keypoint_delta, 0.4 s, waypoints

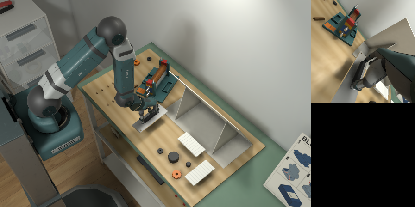R -57 1364 1005, 10 99 -12, 76 0 65, 51, tips 16 2 125, 16 90 125, 6 45 63. Base. Camera 1467, -2 78 62, 100 2 0

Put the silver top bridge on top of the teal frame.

R510407589520500508486500500t501534497i502465496m500500500 B500500500
